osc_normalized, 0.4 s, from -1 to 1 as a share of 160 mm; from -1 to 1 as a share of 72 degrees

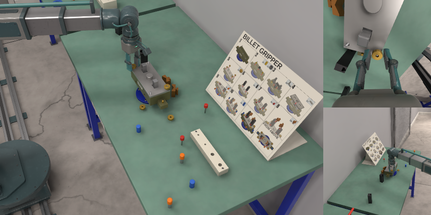R 679 -279 110, 0 0 -100, -94 -33 0, 31. Base. Camera 273 -1321 1027, 32 61 -73, 89 -46 0

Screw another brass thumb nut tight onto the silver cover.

[0.000, 0.000, 0.000, 0.000, -0.001, 0.664, 0.36, 0.000, 0.000, 0.000]
